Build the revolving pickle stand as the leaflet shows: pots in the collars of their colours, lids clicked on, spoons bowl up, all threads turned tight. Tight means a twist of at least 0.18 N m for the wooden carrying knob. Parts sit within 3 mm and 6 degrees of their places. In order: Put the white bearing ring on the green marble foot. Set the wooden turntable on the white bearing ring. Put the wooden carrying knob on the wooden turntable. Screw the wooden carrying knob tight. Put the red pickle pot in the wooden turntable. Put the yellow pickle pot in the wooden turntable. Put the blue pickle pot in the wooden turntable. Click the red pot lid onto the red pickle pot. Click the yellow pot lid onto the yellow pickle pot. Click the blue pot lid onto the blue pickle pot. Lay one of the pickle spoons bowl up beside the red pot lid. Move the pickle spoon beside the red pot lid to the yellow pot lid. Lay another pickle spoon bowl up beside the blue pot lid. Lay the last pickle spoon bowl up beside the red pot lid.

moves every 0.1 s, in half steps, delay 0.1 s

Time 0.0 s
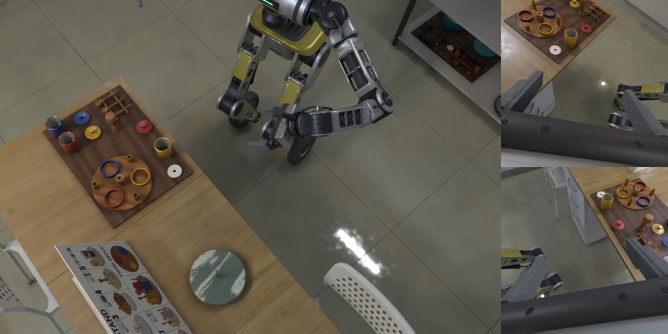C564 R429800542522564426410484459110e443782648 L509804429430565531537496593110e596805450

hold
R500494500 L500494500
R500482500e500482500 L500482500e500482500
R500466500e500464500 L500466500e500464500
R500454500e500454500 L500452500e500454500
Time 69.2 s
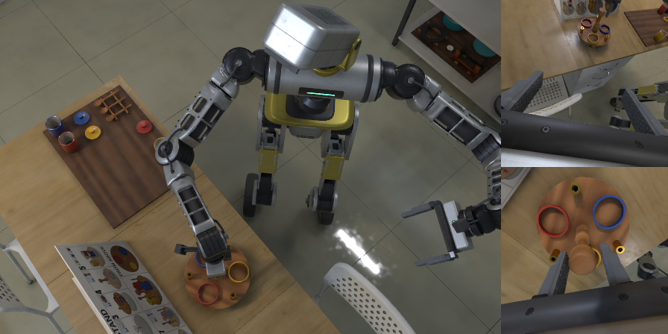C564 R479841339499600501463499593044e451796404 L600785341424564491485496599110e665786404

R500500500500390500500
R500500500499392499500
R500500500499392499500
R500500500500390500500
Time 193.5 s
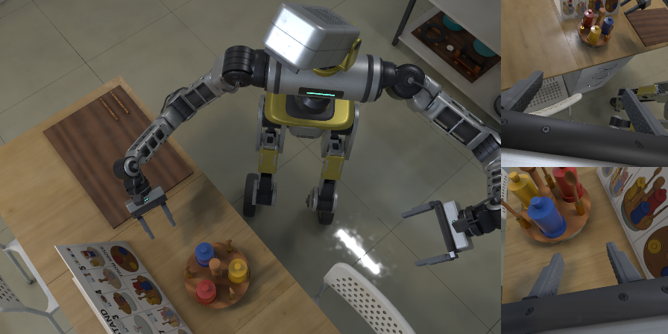C564 R440848366543564436417500444060e450828463 L600785341424564491485496599110e665786404

hold
hold
hold
hold
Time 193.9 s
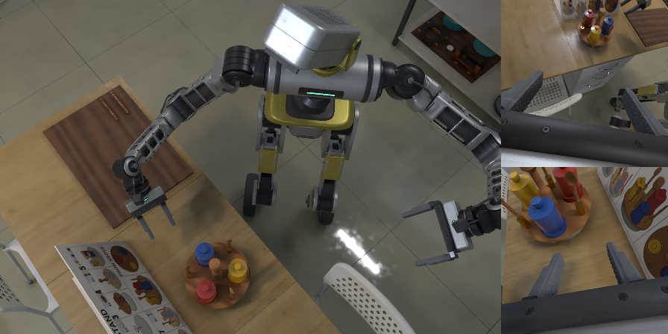C564 R440848366543564436417500444060e450828463 L600785341424564491485496599110e665786404

hold
hold
hold
hold
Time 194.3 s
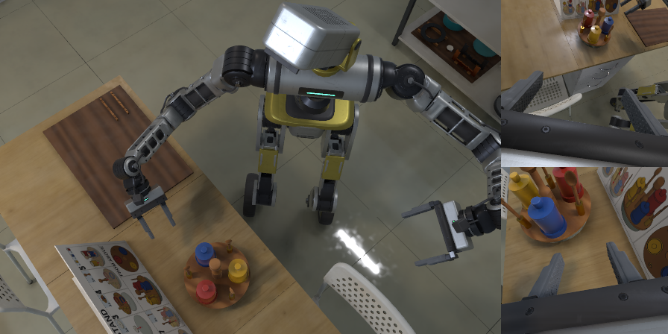C564 R440848366543564436417500444060e450828463 L600785341424564491485496599110e665786404

done
